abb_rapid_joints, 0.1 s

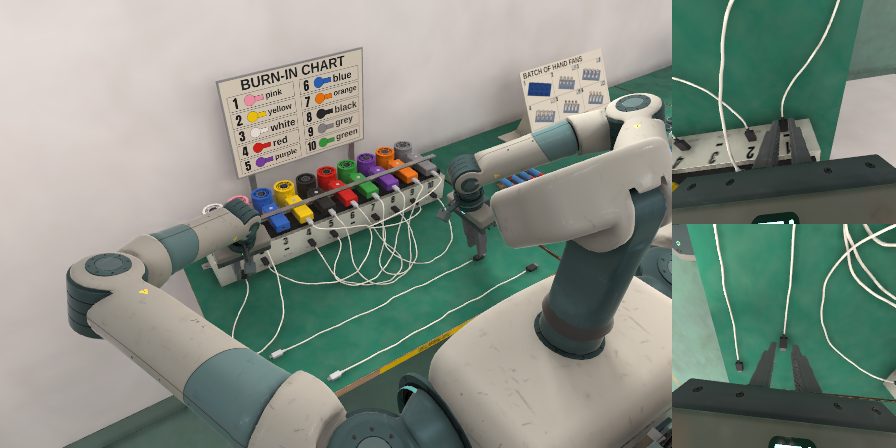R joints 106 54 -122 117 -97 85 -24, 522 -384 848, -2 -29 -96, 100 -6 0, 28. L joints 98 31 -113 90 -105 60 -114, 761 183 854, 39 0 -92, 1 100 0, 16. Torso joints 644. Base. Camera -98 348 1657, 70 -36 -62, -49 -87 -5
T_ROB_R: MoveAbsJ [105.9,53.6,-121.6,117.2,-97.5,84.6,-23.9], vmax, fine, tool0;
T_ROB_R: g_MoveTo 27.9;
T_ROB_L: MoveAbsJ [97.8,30.9,-112.8,90.0,-105.4,60.0,-114.3], vmax, fine, tool0;
T_ROB_L: g_MoveTo 16.0;
Set_torso [643.6];
Set_base [0.0,0.0,0.0];

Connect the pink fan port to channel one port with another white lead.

T_ROB_R: MoveAbsJ [104.7,54.3,-122.1,116.9,-99.1,83.7,-24.2], vmax, fine, tool0;
T_ROB_L: g_MoveTo 0.0;
Set_base [-0.1,0.0,0.0];
